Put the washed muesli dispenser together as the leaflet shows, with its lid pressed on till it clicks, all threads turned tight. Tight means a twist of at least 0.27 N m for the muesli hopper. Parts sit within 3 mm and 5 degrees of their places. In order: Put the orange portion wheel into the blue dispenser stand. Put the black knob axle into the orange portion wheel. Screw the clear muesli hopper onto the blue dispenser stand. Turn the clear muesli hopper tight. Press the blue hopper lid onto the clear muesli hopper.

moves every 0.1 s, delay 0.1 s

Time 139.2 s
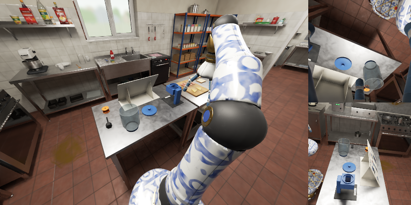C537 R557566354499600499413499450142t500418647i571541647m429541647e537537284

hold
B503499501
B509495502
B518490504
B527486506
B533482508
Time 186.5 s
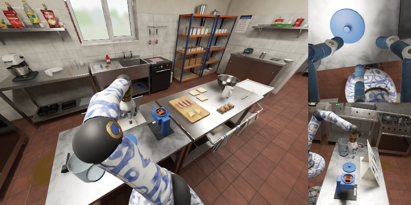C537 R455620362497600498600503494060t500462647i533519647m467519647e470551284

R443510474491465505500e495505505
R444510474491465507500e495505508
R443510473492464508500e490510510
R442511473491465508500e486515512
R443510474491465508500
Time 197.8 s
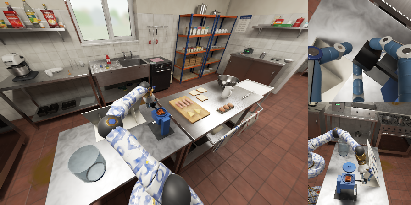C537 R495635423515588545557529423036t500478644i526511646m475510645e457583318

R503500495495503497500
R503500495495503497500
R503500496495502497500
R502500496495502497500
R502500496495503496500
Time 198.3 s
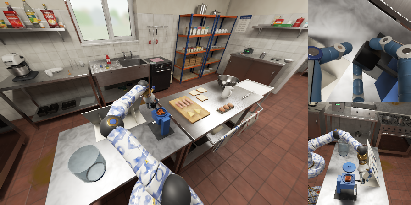C537 R497636420523591535555517418036t500478644i526511646m475510645e457586321

R503501496495503496500
R503500496495503497500
R503500495494503497500
R502500495494502497500
R502500496495502497500
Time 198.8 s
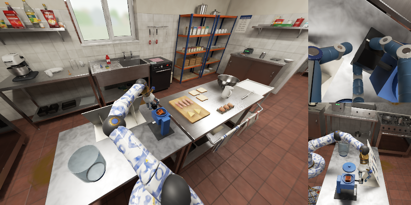C537 R499636417531592524551505414036t500478644i526511646m475510645e458589324

R503500496495503497500
R503500496495503497500
R502501496495503497500
R503501495495503496500
R503500495495502496500
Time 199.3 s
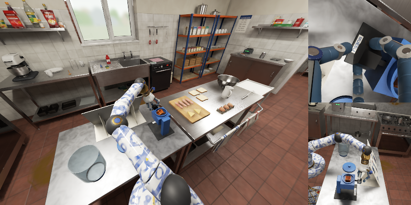C537 R500636414538592514547494412036t500478644i526511646m475510645e459591327

R502500495496502498500
R502500495
R503500495
R503499495
R503499495
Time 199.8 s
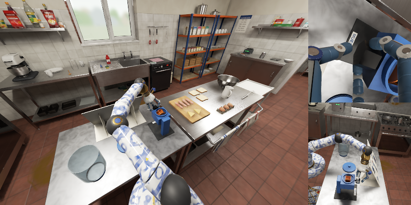C537 R502636412540591510545490411035t500478644i526510646m475510645e459591327

R503500495
R503500496
R502500497
hold
hold
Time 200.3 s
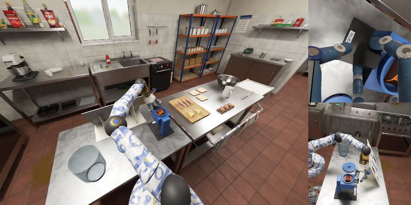C537 R503636410540591510545490411035t500478644i526510646m475510645e458591326

R500499499i490498497m509499497
Rt500497501i493500498m506501499
R500499500t500491502i500504500m499504500
R499499501t500487503i505507501m494507502
R498498502t500489502i505507501m493508501
R498497503i505507501m494508501
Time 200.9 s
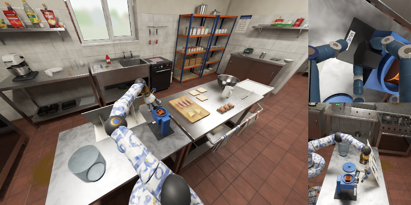C537 R502636410540591510545490411048t500468646i529514646m472514646e458591326

R496492501i502503500m498504500
R494486499t500499500m500501500
R492480498
R491479498
R494486498
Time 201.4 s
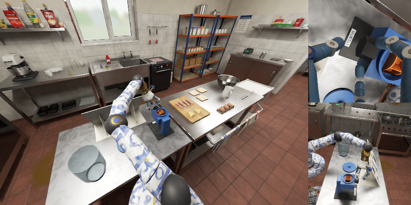C537 R499629410540591510545490411057t500464647i532518646m468519647e459589326

hold
hold
hold
R497499496498494500500t500494500i505503500m495503500
R492497491495486499500t500488500i510506500m490505500
R486494483491476499500t500484500i514508500m486508500
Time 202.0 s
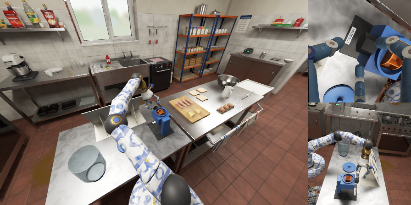C537 R497626408539591511551488415063t500461647i534520646m466520647e458586323

R481493477488467499500t500483500i515509500m484509500
R477491473486462499500t500483500i516509500m484509500
R476491471484459498500t500483500i516509500m484509500
R476491471483458498500t500485500i516509500m484509500
R476491471484458498500t500482500i516509500m484509500
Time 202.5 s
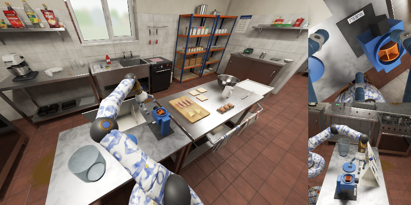C537 R487623397534593513589473462111t500436647i555532647m445532647e455577309

R476491471484459498500t500489500
R476491471484459498500t500494500
R476491472484459499500t500496500
R475491471484458499500t500498500
R475492471485458499500
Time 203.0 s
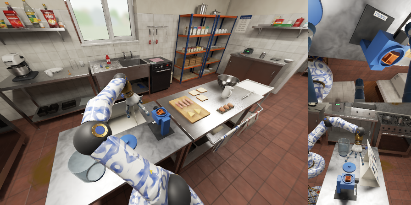C537 R473618380528596510584471546142t500418647i571541647m429541647e458563293

R476493471487457499500
R476495471488457500500
R475496471488457500500
R475498471489457500500
R476500471490457501500
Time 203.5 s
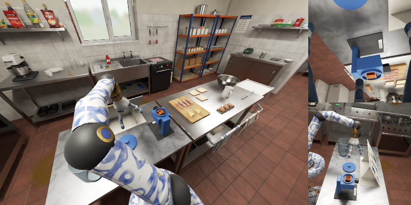C537 R459615364522597507519488598142t500418647i571541647m429541647e467553281

R475500470490456501500
R475500470490457501500
R475502471490457501500e519489497
R476503471491456501500e518490498
R476503471493456501500e516492497
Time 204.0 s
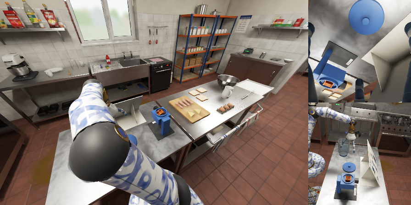C537 R444616346515599505432506573142t500418647i571541647m429541647e480544275

R475504470495456501500e514493497
R475504471495456502500
R475504470495455502500
R475504470496455502500e503499492
R475505470496456502500e497502488
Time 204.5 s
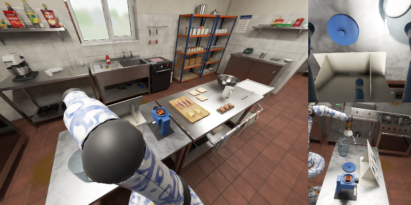C537 R430618329508600505400508495142t500418647i571541647m429541647e485542272

R475505470496456502500e494503488
R476504472496456501500e494503490
R477504473496458501500e493504491
R479504475497462502500e492505491
R484503481497471502500e493504492
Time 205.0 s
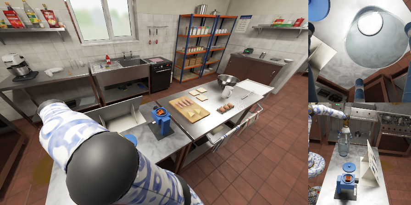C537 R417621313502600502436503423142t500418647i571541647m429541647e481544266

R490501488498482501500
R496501495499491501500
R499500499
hold
hold
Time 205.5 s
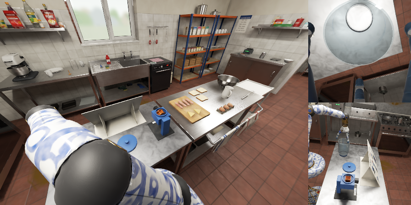C537 R413622308500600500457500410142t500418647i571541647m429541647e480544265

R502502501
R503505501
R503509501
R503513501
R502516500
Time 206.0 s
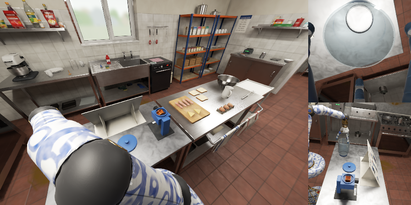C537 R413624309500600500457500410142t500418647i571541647m429541647e480544265

R501516500
R500513500
R500509500
R500505500
hold
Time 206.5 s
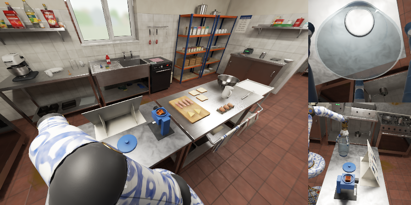C537 R414631309500600500457500410142t500418647i571541647m429541647e478546264

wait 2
Rt500506500i495497500m505498500
Rt500512500i490495500m510495500
Ri491495499m509495499
Rt500505500i499500500m501500500
Rt500507503i488492504m511493504
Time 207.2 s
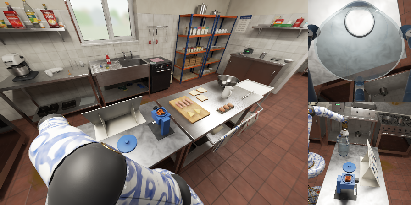C537 R414632309500600500457500410131t500426647i564537646m436537646e478546264

Rt500518504i472483505m527484505
Rt500527503i461476501m538477501
Ri462478501m537479501
R501498501
R501496501
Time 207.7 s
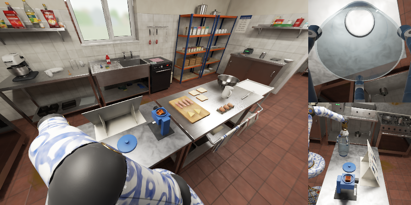C537 R414632309500600500457500410128t500428648i563536648m438536648e478546264

R500490500
R500483500
R501479500
R500477500
R500481500
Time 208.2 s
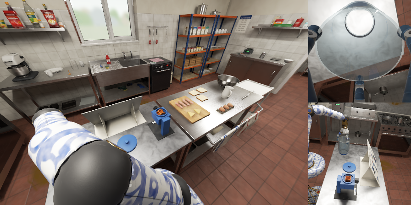C537 R414624309500600500457500410128t500428648i563536648m438536648e480545265

hold
hold
hold
hold
hold
Re495504492
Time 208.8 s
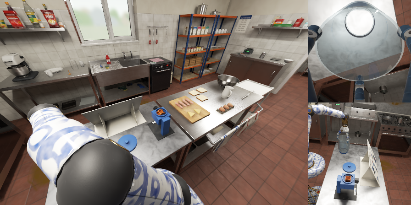C537 R414621309500600500457500410128t500428648i563536648m438536648e481544265

Re490508485
Re489509483
R503497501e492507487
R509494505500502500500e501501495
R517489510500504499500e510494502
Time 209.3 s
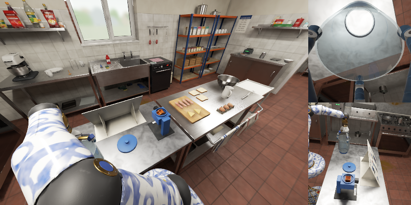C537 R416620310499600500456499410128t500428648i563536648m438536648e478547258

R529483518500506499500m537480501
R538477524500508500500
R544474527500509500500
R546472529500510499500
R547472529500511499500
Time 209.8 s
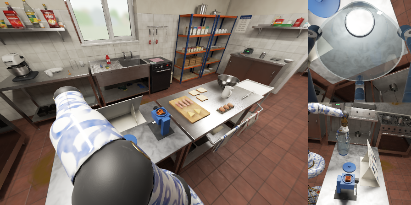C537 R433609321499600499444499417128t500428648i563536648m438536648e488541263

R547472529501510499500e528491512
R547473529501510499500e521494508
R546473529500510499500e513497506
R546473529500510499500e509498507
R546475532500510499500e511497513
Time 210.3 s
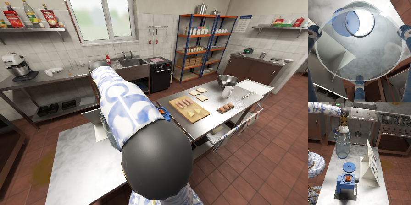C537 R461593339500600500428499431128t500428648i563536648m438536648e503536269

R545478535500510499500
R544481539500510499500
R542483541500510499500
R541485543501510500500
R540486544501510500500
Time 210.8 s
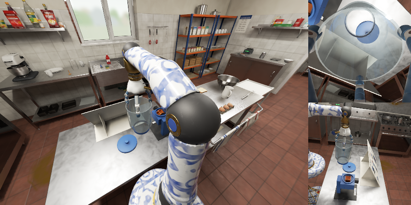C537 R485583360500600499416500446128t500428648i563536648m438536648e523536291

R539487543500510500500
R540487544500510500500
R540487543501510499500
R537489540501509499500
R531494534501508500500
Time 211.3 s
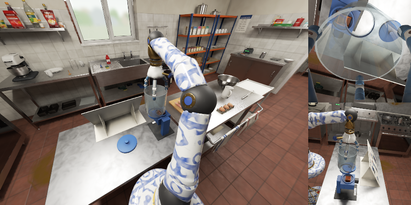C537 R504577382500600499408500461128t500428648i563536648m438536648e532544310

R523502525501506500500
R514507515501503499500
R506508507501501499500
R501507502
R500503499
